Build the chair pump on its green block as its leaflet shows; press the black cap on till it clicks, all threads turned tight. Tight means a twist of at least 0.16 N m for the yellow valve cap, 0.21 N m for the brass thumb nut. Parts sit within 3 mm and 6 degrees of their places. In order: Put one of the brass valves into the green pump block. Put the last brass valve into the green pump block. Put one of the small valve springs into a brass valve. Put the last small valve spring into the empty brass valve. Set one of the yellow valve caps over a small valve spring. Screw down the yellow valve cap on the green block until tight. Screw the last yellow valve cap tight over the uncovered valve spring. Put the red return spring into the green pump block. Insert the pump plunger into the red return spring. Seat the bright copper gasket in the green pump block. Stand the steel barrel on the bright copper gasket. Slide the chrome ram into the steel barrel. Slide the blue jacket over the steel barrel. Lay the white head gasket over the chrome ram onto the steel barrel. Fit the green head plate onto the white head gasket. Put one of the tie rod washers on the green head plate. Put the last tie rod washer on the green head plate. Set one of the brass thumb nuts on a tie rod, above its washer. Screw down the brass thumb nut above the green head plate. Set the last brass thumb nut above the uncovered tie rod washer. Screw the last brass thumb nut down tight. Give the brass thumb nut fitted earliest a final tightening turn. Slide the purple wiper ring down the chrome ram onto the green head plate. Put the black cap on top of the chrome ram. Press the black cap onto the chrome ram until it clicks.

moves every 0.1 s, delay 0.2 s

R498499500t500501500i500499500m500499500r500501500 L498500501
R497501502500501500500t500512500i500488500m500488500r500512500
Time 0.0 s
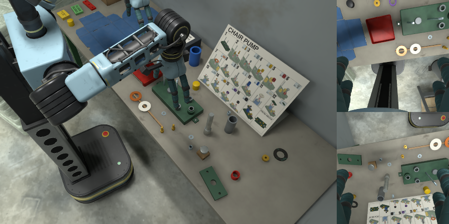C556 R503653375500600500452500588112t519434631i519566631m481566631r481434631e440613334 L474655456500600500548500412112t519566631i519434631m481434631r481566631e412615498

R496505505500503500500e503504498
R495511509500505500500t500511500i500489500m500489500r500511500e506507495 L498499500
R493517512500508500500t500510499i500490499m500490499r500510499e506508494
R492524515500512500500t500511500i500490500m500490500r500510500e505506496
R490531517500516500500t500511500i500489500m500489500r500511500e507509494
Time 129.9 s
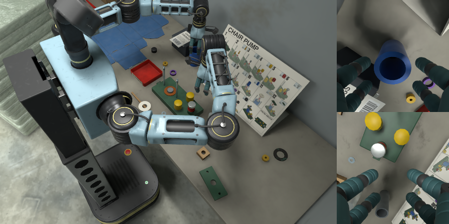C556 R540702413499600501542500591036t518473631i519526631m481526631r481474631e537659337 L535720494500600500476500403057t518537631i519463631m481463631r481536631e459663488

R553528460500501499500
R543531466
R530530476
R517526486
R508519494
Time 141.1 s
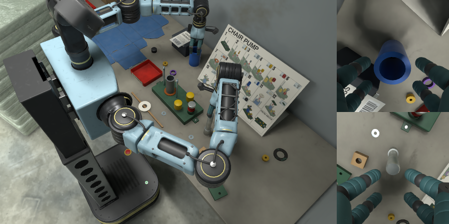C556 R548705385499600500544500590030t518477631i519523631m481523631r481476631e529663313 L536720494500600500476500403057t518537631i519463631m481463631r481536631e459663488

hold
hold
hold
R499500501
R498500502
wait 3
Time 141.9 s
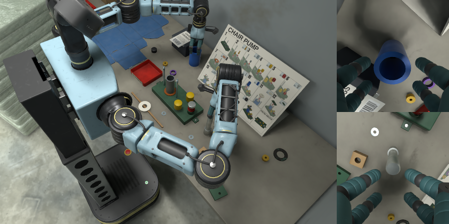C556 R548706385500600500544500590030t518477631i519523631m481523631r481476631e529663312 L535720494500600500476500403057t518537631i519463631m481463631r481536631e459663488

hold
R499506500
R499514500t500501500r500501500
R499519500t500505498i500493498m500493498r500508498
R498519500t500505500i500496500m500496500r500505500
R498513500t500505500i500496500r500504500
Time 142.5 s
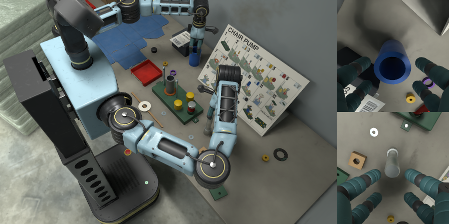C556 R548708386500600500544500590029t518477631i519523631m481523631r481477631e529664312 L535720494500600500476500403057t518537631i519463631m481463631r481536631e459663488

R498506500i500497501m500497501r500503501
Rt500498501i500496501m500497501r500504501
Rt500497500m500496500r500504500
Ri500498500m500495500r500505500
Ri500501500m500495500r500506500
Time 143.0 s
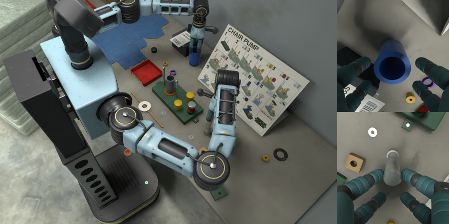C556 R548713386500600500544500590020t518481631i519518631m481518631r481484631e529665312 L535720494500600500476500403057t518537631i519463631m481463631r481536631e459663488

Rm500495500
Rm500495500r500505500
Rm500495500r500505500
Rm500495500r500505500
Rm500495500r500505500
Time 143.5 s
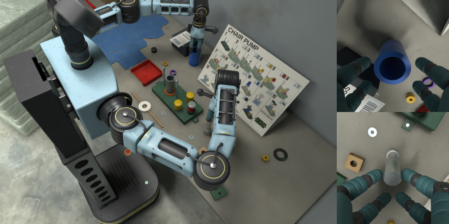C556 R548713386500600500544500590023t518479631i519518632m481511631r481490631e529665312 L535720494500600500476500403057t518537631i519463631m481463631r481536631e459663488

Rm500495500
Rt500507498i500488496m500491496r500510495
Rt500514496i500478491m500482490r500519489
Rt500518493i500472486m500475484r500526483
R499497500
R499488500t500517493i500473487r500526484
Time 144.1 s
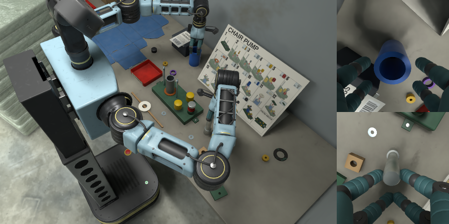C556 R548713386500600500544500590016t518482630i519515631m481506631r481495631e529665312 L535720494500600500476500403057t518537631i519463631m481463631r481536631e459663488

R499475500500499500500m500475485
R498456500r500525484
R496440503
R489433512
R480434525e514478532
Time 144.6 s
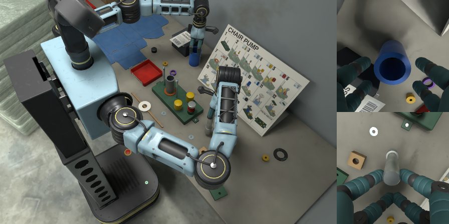C556 R548707385500600500544500590015t518483630i519515631m481506631r481496631e529664312 L536720494500600500476500403057t518537631i519463631m481463631r481536631e459663488

R468443539500499500500e514467542
R460451549e511459547
R455459556500499500500e506454551
R452464559e502457557
R451469560500499500500e496458559
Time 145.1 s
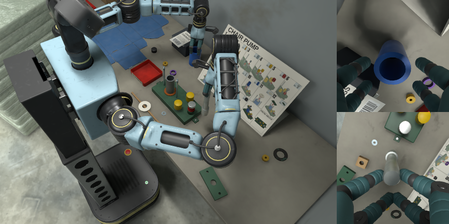C556 R540682396500600500543500590015t518483630i519515631m481506631r481496631e534653325 L536720494500600500476500403057t518537631i519463631m481463631r481536631e459663488

R451471560e491462561
R451474561e487468563
R452478560e483475563
R456491554e484485556
R463504545501499501500e486494546
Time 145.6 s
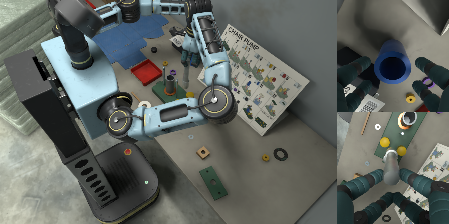C556 R521670421501600499542501591015t518483630i519515631m481506631r481496631e532636349 L536720494500600500476500403057t518537631i519463631m481463631r481536631e459663488

R475521530e495506528
R487533515e502512514
R495534505e506514503
R499527500
R500516499
